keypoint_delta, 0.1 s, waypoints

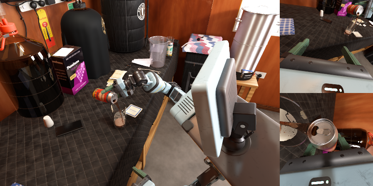R -185 603 756, -89 39 -24, -35 -92 -19, 64. L -63 642 308, -62 37 70, 75 0 66, 110. Camera 789, 0 61 79, 100 0 0

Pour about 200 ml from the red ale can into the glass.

R505502498487484506501492502 L500500501500500499501501498
